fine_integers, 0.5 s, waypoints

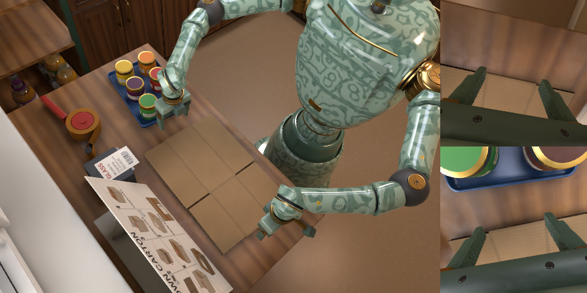R 594 -257 67, -1 -2 -100, -100 -1 1, 89. L 588 228 72, 0 -1 -100, 100 1 0, 80. Base. Camera 977 321 1054, -38 -35 -86, -77 63 9
59417,-25668,6657,22167,-22022,112,8930,58842,22807,7156,22023,22335,-165,8012,0,0,0

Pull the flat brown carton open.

59383,-25287,863,22207,-22065,185,0,58937,22359,1482,22003,22321,-145,7000,4,4,-1
